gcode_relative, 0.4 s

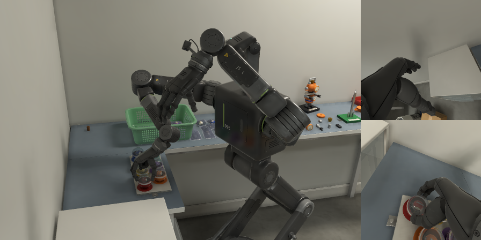R 417 -173 57, 13 17 -98, 81 -58 1, 49, tips 16 13 124, 24 77 125, 6 78 125, -10 43 56, -22 42 51. L 484 199 516, 0 0 -100, -100 0 0, 96, tips 15 12 123, 21 -106 124, 4 -106 125, -13 -107 122, -28 -104 102. Base. Camera 1013 1034 952, -49 -76 -42, -84 54 0

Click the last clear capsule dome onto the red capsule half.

T1 G91 G1 X0.4 Y0.4 Z-3.3 A0.0 B0.0 C0.0 S53.7
T1 M100 (thumb) -1.4 -26.3 4.9
T1 M100 (index) 1.5 13.0 2.0
T1 M100 (middle) 0.1 13.8 3.5
T1 M100 (ring) 0.1 -1.2 0.0
T2 G91 G1 X-0.3 Y-0.1 Z0.2
